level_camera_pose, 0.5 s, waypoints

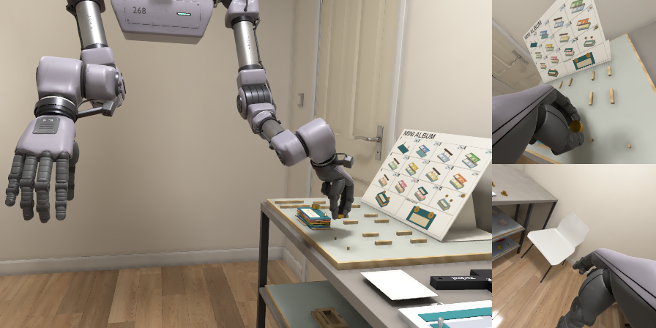R -287 162 602, 0 100 0, 23 0 -97, 96, tips 15 -12 123, 26 105 124, 5 106 125, -16 106 122, -40 102 103. L 244 266 962, 0 100 0, -68 0 -74, 18, tips 15 -31 124, 22 -64 125, 5 -64 125, -12 -42 56, -28 -40 51. Base. Camera 1154, 0 15 99, 100 -3 0
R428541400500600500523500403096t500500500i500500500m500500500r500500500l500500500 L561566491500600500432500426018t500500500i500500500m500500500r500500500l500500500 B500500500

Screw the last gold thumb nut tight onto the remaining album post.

L559566507500600500462500407003t501492498i500504499m500505498
